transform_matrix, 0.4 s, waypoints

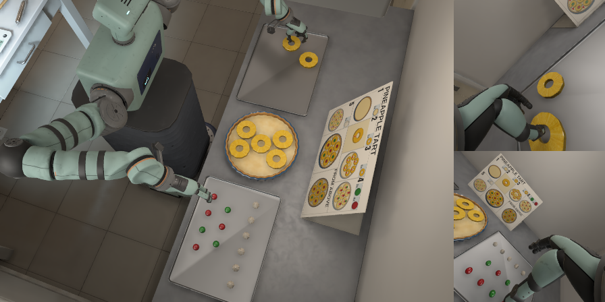R 414 -375 270, 0 0 -100, 100 0 0, 81, tips 13 -10 103, 20 89 104, 5 90 105. L 531 378 45, -1 0 -100, -99 -17 1, 22, tips 13 -15 104, 13 -64 105, 5 -36 63. Base. Camera 694 -605 1293, -20 34 -92, 94 32 -9
right matrix: -0.002 1.000 0.000 0.414 1.000 0.002 -0.002 -0.375 -0.002 0.000 -1.000 0.270; gripper: 0.081; thumb: 0.013 -0.010 0.103; index: 0.020 0.089 0.104; middle: 0.005 0.090 0.105
left matrix: 0.167 -0.986 -0.006 0.531 -0.986 -0.167 -0.003 0.378 0.002 0.006 -1.000 0.045; gripper: 0.022; thumb: 0.013 -0.015 0.104; index: 0.013 -0.064 0.105; middle: 0.005 -0.036 0.063
base: 0.000 0.000 0.000

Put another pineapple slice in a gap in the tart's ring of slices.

right matrix: -0.001 1.000 -0.001 0.415 1.000 0.001 0.000 -0.377 0.000 -0.001 -1.000 0.269; middle: 0.006 0.090 0.105
left matrix: 0.170 -0.986 -0.003 0.533 -0.986 -0.170 0.001 0.392 -0.002 0.003 -1.000 0.037; thumb: 0.013 -0.016 0.104; middle: 0.005 -0.036 0.062
base: 0.001 0.001 0.000
